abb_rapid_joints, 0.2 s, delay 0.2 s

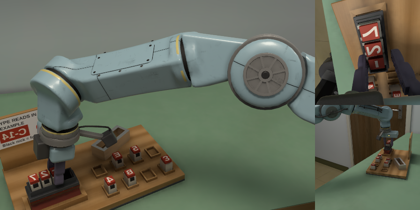R joints 16 69 22 42 -35 75 -63, 787 -92 891, 14 11 -98, 62 -79 1, 34. Torso joints 522. Base. Camera 519 396 1397, 13 -83 -55, -99 -15 0
MoveAbsJ [15.9,68.8,21.5,42.0,-35.3,75.3,-62.9], vmax, fine, tool0;
g_MoveTo 34.1;
Set_torso [522.4];
Set_base [0.0,0.0,0.0];

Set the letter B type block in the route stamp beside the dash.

MoveAbsJ [16.1,67.1,21.5,43.5,-35.1,75.5,-62.7], vmax, fine, tool0;
Set_base [-0.1,-0.1,0.0];
